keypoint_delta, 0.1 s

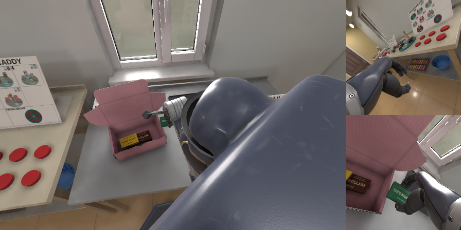R -20 557 406, 0 100 0, -20 0 98, 46, tips 15 15 124, 24 76 125, 7 76 125, -10 42 56, -22 42 51. L -471 483 -197, -31 93 21, 76 37 -53, 32, tips 15 -23 124, 24 -70 125, 7 -70 125, -10 -40 67, -21 -39 60. Base. Head -56 52. Camera 1434, 0 79 61, 100 0 0

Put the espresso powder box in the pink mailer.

R455501484502499516497499484t501522496i499489498m500489497r500500501l500500500 L500500500496498503503502498t500500500m500501500r500499500l500500500 B500500500
